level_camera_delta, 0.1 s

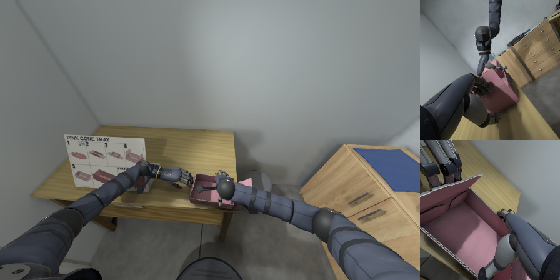R 46 693 339, 0 100 -5, -3 5 100, 96, tips 15 -37 106, 21 130 107, 4 130 108, -12 131 105, -30 124 85. L -127 666 348, 52 85 -5, -85 52 8, 52, tips 15 -13 124, 21 -80 125, 4 -79 125, -12 -82 122, -27 -84 110. Base. Camera 1541, 0 70 72, 100 0 0

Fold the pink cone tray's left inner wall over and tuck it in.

R501503501501500500500t500501502i501498501m500499500l500501499 L523488499500504500502t500500500i500499500m500497500r500500500l500500500 B500500500
